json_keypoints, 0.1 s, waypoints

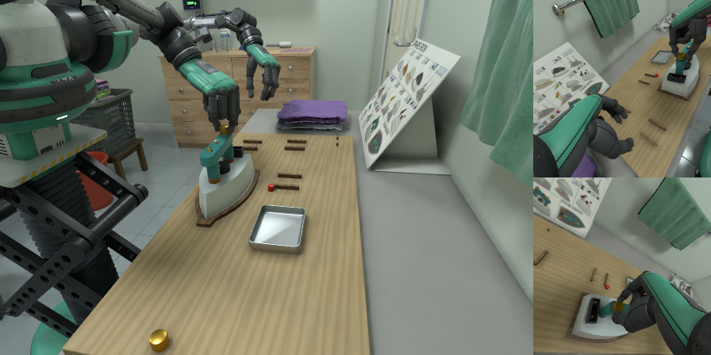R 444 45 155, 2 -1 -100, 96 -28 2, 6, tips 14 31 124, 17 60 126, 7 44 69, -10 40 61, -21 39 55. L 452 312 155, -13 -23 -96, -87 49 0, 36, tips 15 -21 125, 24 -73 126, 7 -72 126, -10 -40 66, -21 -39 59. Base. Camera 669 -532 364, -21 85 -48, 98 21 -4
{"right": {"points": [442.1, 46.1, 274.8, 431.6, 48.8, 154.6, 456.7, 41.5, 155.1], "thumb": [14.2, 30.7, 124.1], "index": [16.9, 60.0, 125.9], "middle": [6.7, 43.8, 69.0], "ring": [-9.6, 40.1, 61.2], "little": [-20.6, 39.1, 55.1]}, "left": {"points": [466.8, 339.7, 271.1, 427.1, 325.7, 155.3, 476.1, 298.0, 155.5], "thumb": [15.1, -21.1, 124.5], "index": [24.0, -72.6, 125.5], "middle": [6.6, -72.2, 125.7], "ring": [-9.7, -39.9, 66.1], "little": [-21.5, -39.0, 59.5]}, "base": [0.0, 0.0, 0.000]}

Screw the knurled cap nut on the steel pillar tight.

{"right": {"points": [442.8, 50.1, 275.5, 438.1, 54.5, 155.3, 448.9, 37.6, 155.9], "thumb": [18.1, 49.2, 118.0], "index": [19.5, 40.0, 118.2], "middle": [6.7, 43.8, 66.0], "ring": [-9.6, 40.1, 58.2], "little": [-20.6, 39.1, 53.1]}, "left": {"points": [466.2, 338.7, 270.9, 426.6, 325.1, 154.9, 476.5, 297.4, 155.1], "thumb": [15.1, -21.2, 124.5], "middle": [7.0, -72.5, 125.7], "ring": [-9.7, -39.9, 65.9], "little": [-21.3, -38.9, 59.5]}, "base": [-0.2, 0.0, -0.001]}
